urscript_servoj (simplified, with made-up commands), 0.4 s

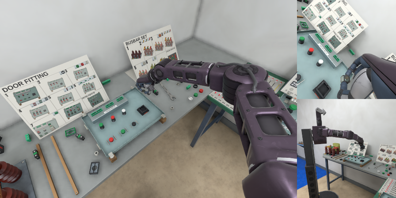R joints 84 28 -105 70 92 -34 -2, 616 -63 206, 0 0 -100, 72 69 0, 8, tips 15 24 91, 15 52 92, 6 38 52, -9 36 47, -18 35 43. Torso joints 817. Base. Head -9 49. Camera 129 -13 716, 65 -10 -75, -15 -99 0
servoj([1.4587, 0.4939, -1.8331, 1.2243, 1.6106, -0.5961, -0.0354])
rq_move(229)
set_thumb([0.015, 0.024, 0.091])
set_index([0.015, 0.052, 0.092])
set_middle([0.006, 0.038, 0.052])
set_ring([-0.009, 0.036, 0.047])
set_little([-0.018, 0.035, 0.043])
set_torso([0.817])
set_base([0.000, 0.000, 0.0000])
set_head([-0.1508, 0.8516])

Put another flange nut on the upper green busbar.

servoj([1.4637, 0.4229, -1.7609, 1.1516, 1.7056, -0.6808, -0.2005])
rq_move(255)
set_thumb([0.015, 0.030, 0.088])
set_index([0.017, 0.044, 0.088])
set_base([0.000, 0.000, -0.0002])
